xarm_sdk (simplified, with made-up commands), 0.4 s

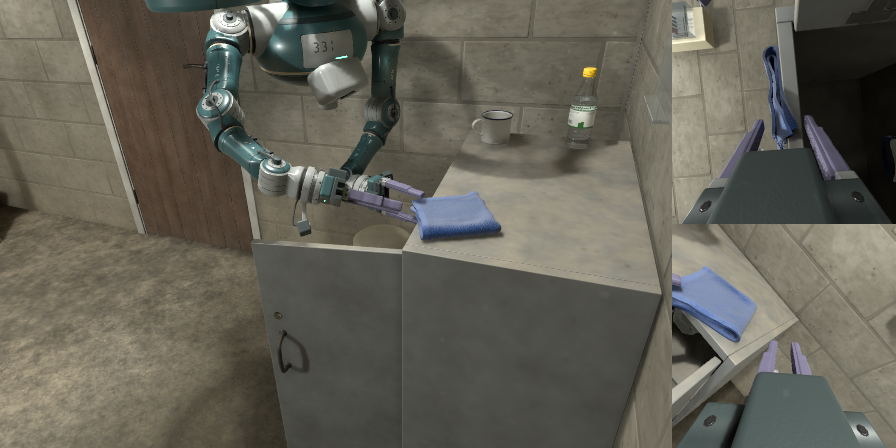R 516 -31 1013, 46 84 -27, 77 -23 59, 19. L 360 111 903, 90 43 -2, -2 -1 -100, 59. Camera 1237 -397 1435, -82 29 -49, 36 93 -7
right.set_servo_cartesian([516.5, -30.7, 1012.7, 115.0, -49.4, 131.9])
right.set_gripper_position(207)
left.set_servo_cartesian([359.9, 110.7, 903.4, -91.2, 0.2, -64.3])
left.set_gripper_position(628)

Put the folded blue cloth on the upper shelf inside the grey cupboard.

right.set_servo_cartesian([516.5, -30.9, 1012.6, 115.0, -49.4, 132.0])
left.set_servo_cartesian([359.8, 110.6, 903.2, -91.2, 0.3, -64.4])
left.set_gripper_position(415)
